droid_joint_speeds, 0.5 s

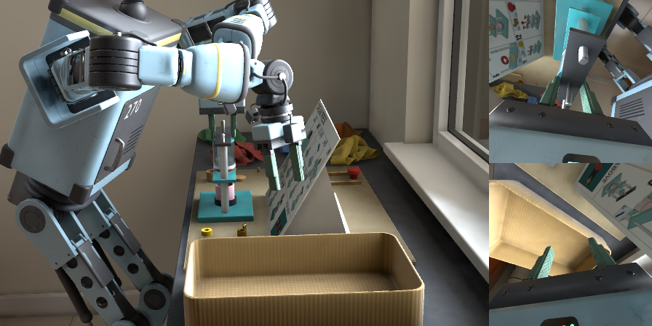R joints 138 54 -118 98 91 -76 71, 551 -350 213, 16 -9 -98, 48 88 0, 67. L joints 134 -3 -104 102 -64 94 23, 331 -7 221, -10 39 -91, -97 -24 0, 39. Torso joints 417. Base. Camera 784 -1714 654, -22 93 -28, 98 22 -3

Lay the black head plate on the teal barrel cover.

[0.00, 0.00, 0.00, 0.00, 0.00, 0.00, 0.00, 0.39, -0.01, 0.00, -0.01, 0.00, -0.01, 0.00, 0.00, 0.53, 0.000, 0.000, 0.000, 0.000]
